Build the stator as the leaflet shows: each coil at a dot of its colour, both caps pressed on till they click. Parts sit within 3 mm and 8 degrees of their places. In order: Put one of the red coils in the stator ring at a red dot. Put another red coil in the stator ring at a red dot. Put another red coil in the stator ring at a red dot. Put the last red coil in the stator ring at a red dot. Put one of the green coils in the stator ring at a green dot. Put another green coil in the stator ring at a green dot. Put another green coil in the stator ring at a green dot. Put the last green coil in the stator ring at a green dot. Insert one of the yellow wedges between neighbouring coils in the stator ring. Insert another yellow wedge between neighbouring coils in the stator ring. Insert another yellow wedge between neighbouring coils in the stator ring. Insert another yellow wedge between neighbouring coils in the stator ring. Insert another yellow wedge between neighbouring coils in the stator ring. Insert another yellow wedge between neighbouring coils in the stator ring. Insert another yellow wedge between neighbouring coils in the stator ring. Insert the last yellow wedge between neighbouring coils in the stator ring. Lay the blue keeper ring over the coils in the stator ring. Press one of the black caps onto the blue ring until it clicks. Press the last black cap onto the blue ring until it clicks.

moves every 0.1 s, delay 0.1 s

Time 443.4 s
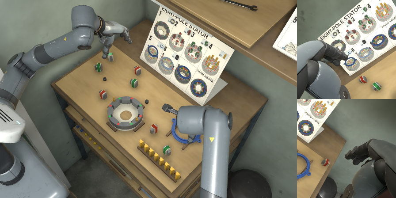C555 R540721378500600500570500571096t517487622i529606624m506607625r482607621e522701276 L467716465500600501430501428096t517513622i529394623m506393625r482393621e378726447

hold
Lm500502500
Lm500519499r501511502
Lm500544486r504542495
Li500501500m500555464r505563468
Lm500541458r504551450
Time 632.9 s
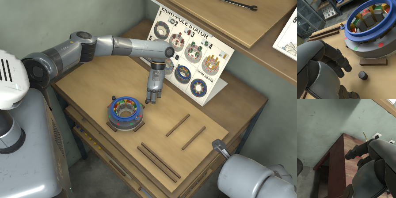C555 R561679313501600500595499530071t517487622i529605624m506544575r487540567e498659231 L501788460500600500513500599040t517482624i526425625m506425625r487460566e437700450

L483512495m500505500e485501505
L494513498t500494500i500505500m500505500
L500511500500500500500t500495500i500505500m500505500
L501507500t500495500i500505500m500505500
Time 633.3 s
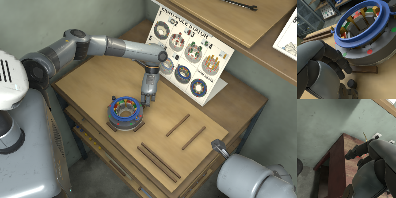C555 R561679313501600500595499531071t517487622i529605624m506544575r487540567e498659231 L495792458500600500513500599028t517475624i526430625m506431625r487460566e433701451

L500504499t500495500i500504500m500505500
Lt500495500i500504501m500505500
Lt500495500i500504500m500505500
Lt500494500i499505500m500506500
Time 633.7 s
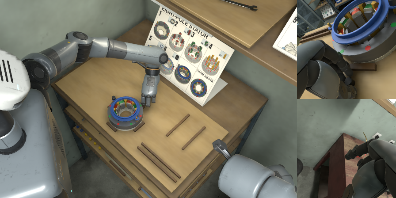C555 R561679313500600500595500530071t517487622i529605624m506544575r487540567e498659231 L496794458500600500513500599016t517469624i525437625m506437625r487460566e434702450

Lt500494500i499506500m500506500
Lt500499500i500501500m500506500
Lt501490497i500505498m500504498
Lt502481492i499508496m500507495r500500498
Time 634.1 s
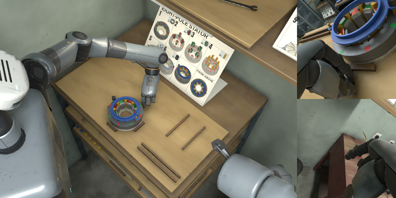C555 R561679313501600500595499530071t517487622i529605624m506544575r487540567e498659231 L495794458500600500513500599009t517467625i525440626m506442626r487460566e434702450

L500498501t502477491i499510496m500508495r500500497
L500493500
L500483500i499511496r500500497
L500473498i499512496m500509495r500500497
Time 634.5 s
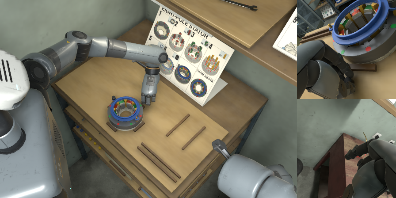C555 R561679313501600500595500530071t517487622i529605624m506544575r487540567e498659231 L496793458500600500513500599006t517463623i525440625m506442625r487460564e434701451

L497463489500502500500m500510495
L492459477500504500500t503479492r500500497
L486467463500506500500t503478491i499513495e476475512
L483477451499508500500r500499497e480480508
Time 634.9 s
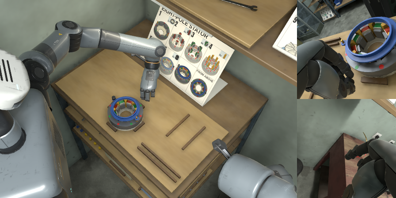C555 R561679313500600500595500530071t517487622i529605624m506544575r487540567e498659231 L493776451500600501517499598006t517463623i525440625m506442624r487460560e423690457

L483487450499508501500e485489504
L485494455499507501500e491495502
L489505467499505500500r500499499e496502500
L493513481499503500500e500506499
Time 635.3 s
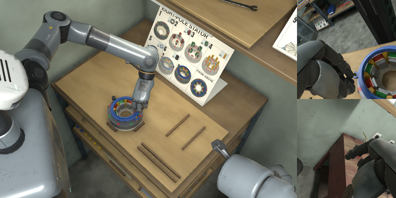C555 R561679313500600500595500530071t517487622i529605624m506544575r487540567e498659231 L486772431500600501528499596006t517463623i525440625m506442624r487459557e418687458

L497510491499502500500
hold
hold
hold
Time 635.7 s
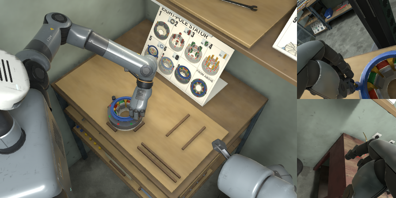C555 R561679313501600500595500530071t517487622i529605624m506544575r487540567e498659231 L485775428500600500530500595006t517463623i525440625m506442624r487458557e418688458

L500502501498500501500
L500504501497501502500
L500505501497501502500
L500504501499500501500
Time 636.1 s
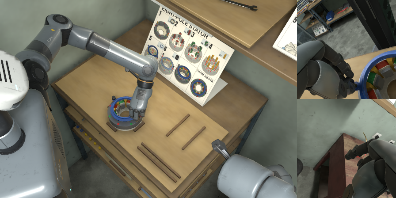C555 R561679313501600500595499530071t517487622i529605624m506544575r487540567e498659231 L485776428498600497531504595006t517463623i525440625m506442624r487458557e419690458

L500503501
L499503500
L499503499
L500502500
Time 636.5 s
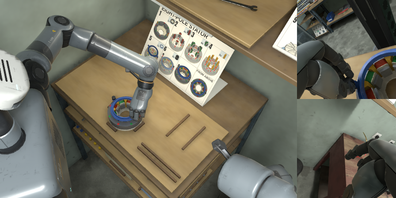C555 R561679313501600500595499530071t517487622i529605624m506544575r487540567e498659231 L485778428498600497531504595006t517463623i525440625m506442624r487458557e420691457

L500501500
hold
L500500500
L500500500
Lt503476490i499514495m500512494r500499500
L500502501499501500500t504474489
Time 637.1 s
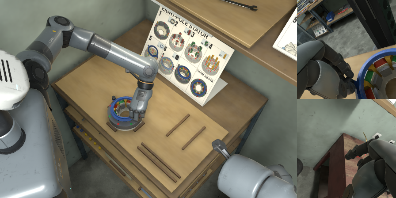C555 R561679313501600500595499530071t517487622i529605624m506544575r487540567e498659231 L485778428498600497531504595005t517463623i525440625m506442624r487458557e420691457

L500505501i499515494
L500508501
L500509500
L499510500
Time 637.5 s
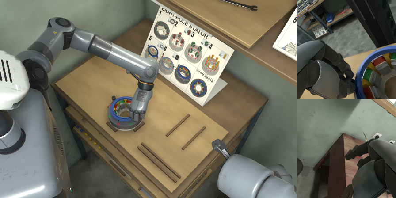C555 R561679313501600500595499530071t517487622i529605624m506544575r487540567e498659231 L485780428498600496532505595005t517463623i525440625m506443624r486457557e420693457

L499512500
L499512500499500501500t503474488
R503501502 L500512500
hold
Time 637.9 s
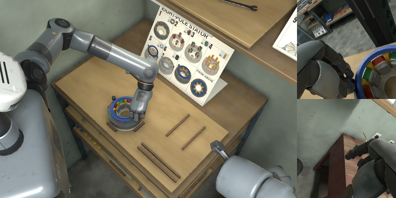C555 R560679313501600500595499530071t517487622i529605624m506544575r487540567e498659231 L485780428498600496532504595005t517462623i525439625m506442624r486457557e421693457

hold
hold
L499506500
L499501500
L500498500
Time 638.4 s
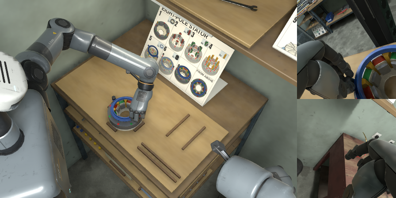C555 R561679313501600500595499530071t517487622i529605624m506544575r487540567e498660231 L485780428498600496532505595005t517462623i525439625m506442624r486457557e420693457

L499496500
R499499500
hold
hold
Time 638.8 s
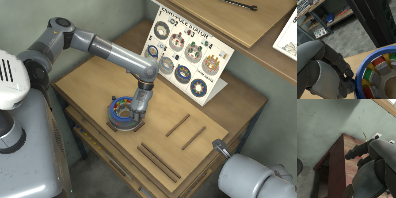C555 R561679313500600500595500530071t517487622i529605624m506544575r487540567e498659231 L485780428497600495532505595005t517462623i525439625m506442625r486457557e420693457

hold
L500499499t501486496i499508498m500507497
L500500499t500501500i500501500m500501500
Li500499500m500499500
Lt500501500i500498500m500498500
Lt500501499i500498499m500498499
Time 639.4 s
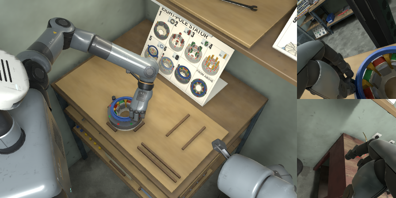C555 R561679313501600500595499530071t517487622i529605624m506544575r487540567e498659231 L485780428497600495532505595009t517465623i525438625m506441625r486457557e420693457

Li500497500m500497500
L499495500t500509500i501491500m500490500r500501504
L499488501t500515501i501487500m500486500r500502506
L500483505t500516501i501488500m500486500r500502507
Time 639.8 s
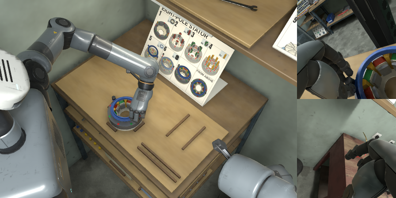C555 R561679313500600500595500530071t517487622i529605624m506544575r487540567e498659231 L485779428497600495532505595016t517467623i525434625m506436625r487458558e420692457

L501479512501500499500i501494500m500492500r500501505
L503475522r500500504
L503474532501500499500
L504473536502500499500e498483503
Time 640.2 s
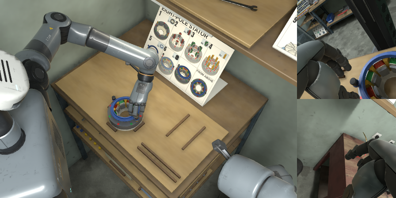C555 R561679313501600500595499530071t517487622i529605624m506544575r487540567e498659231 L486770433498600497532504595043t517483624i526423625m506423625r487460565e418687459

L504474535502500500500e502482503
L503476530502500500500e502486502
L502481523e500492501
L501490513501500500500e499498500
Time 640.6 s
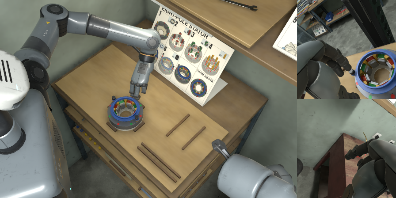C555 R561679313501600500595499530071t517487622i529605624m506544575r487540567e498659231 L487757450500600499532501595044t517483624i526423625m506423625r487459566e418679460

L501497505
hold
hold
hold
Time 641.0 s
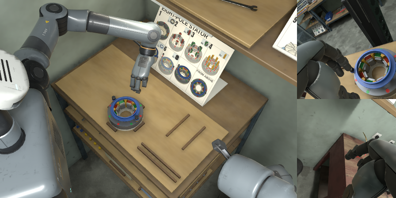C555 R561679313501600500595499530071t517487622i529605624m506544575r487540567e498659231 L488756452500600500532500595044t517483624i526423625m506423625r487459566e418680460

hold
hold
hold
hold
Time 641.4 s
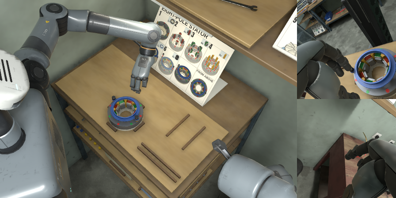C555 R561679313501600500595500530071t517487622i529605624m506544575r487540567e498659231 L488756452500600500532500595044t517483624i526423625m506423625r487459566e418680460

hold
hold
hold
hold
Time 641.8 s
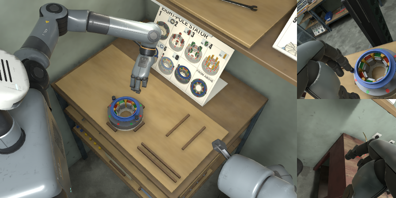C555 R561679313501600500595499530071t517487622i529605624m506544575r487540567e498659231 L488756452500600500532500595044t517483624i526423625m506423625r487459566e418680460

done
